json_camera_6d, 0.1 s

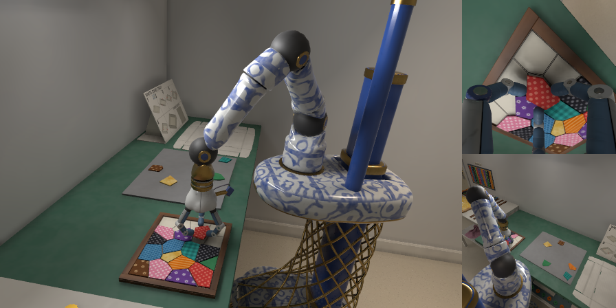R -89 225 897, -7 92 39, 2 39 -92, 41, tips 0 -30 132, 26 14 133, -24 13 132. Base. Camera 594, 9 -91 -40
{"arm": {"position": [-0.089, 0.225, 0.897], "rotation": [0.997, 0.061, 0.044, 0.017, 0.387, -0.922], "gripper": 0.041, "thumb": [0.000, -0.030, 0.132], "index": [0.026, 0.014, 0.133], "middle": [-0.024, 0.013, 0.132]}, "base": [0.000, 0.000, 0.000]}

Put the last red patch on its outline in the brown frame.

{"arm": {"position": [-0.092, 0.230, 0.898], "rotation": [0.997, 0.057, 0.052, 0.025, 0.388, -0.921], "gripper": 0.026, "thumb": [0.000, -0.028, 0.132], "index": [0.019, 0.011, 0.130], "middle": [-0.018, 0.013, 0.130]}, "base": [0.000, 0.000, 0.000]}
